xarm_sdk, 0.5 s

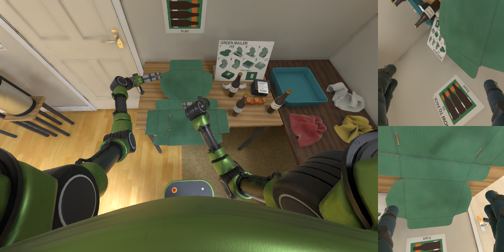R 610 -38 209, 66 24 -71, -31 95 4, 126, tips 0 -75 146, 12 74 147, -12 74 147. L 782 201 259, 46 -88 -14, 62 43 -66, 126, tips 0 75 145, 12 -74 147, -12 -74 147. Base. Camera 97 27 912, 45 -3 -89, -4 -100 2
right.set_servo_cartesian([610.4, -37.9, 209.3, 176.6, 44.3, -164.5])
right.set_gripper_position(850)
right.move_thumb(0.0, -74.8, 146.0)
right.move_index(11.5, 73.8, 146.7)
right.move_middle(-11.5, 73.7, 146.7)
left.set_servo_cartesian([782.0, 200.5, 258.9, -102.1, 47.5, -161.6])
left.set_gripper_position(850)
left.move_thumb(0.0, 74.8, 145.2)
left.move_index(11.5, -74.0, 146.6)
left.move_middle(-11.5, -74.0, 146.6)
base.move(0.0, 0.0, 0.0)

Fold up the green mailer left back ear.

right.set_servo_cartesian([619.3, -41.0, 118.2, 178.1, 33.5, -156.7])
right.move_thumb(0.0, -74.3, 145.9)
right.move_index(11.5, 73.3, 146.8)
right.move_middle(-11.5, 73.6, 146.8)
left.set_servo_cartesian([770.6, 193.6, 128.7, -137.1, 41.4, -196.0])
left.move_index(11.5, -74.1, 146.5)
left.move_middle(-11.5, -74.1, 146.5)
base.move(0.1, 0.1, 0.0)
